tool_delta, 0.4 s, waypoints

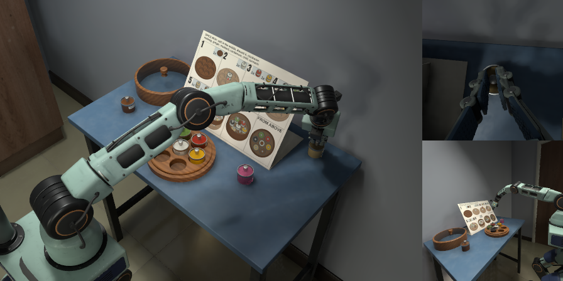R 337 982 991, 18 89 42, 92 0 -39, 14. Base. Camera 1053, 0 71 71, 100 0 0

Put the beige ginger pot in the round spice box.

R499494464499500501486 B500500500
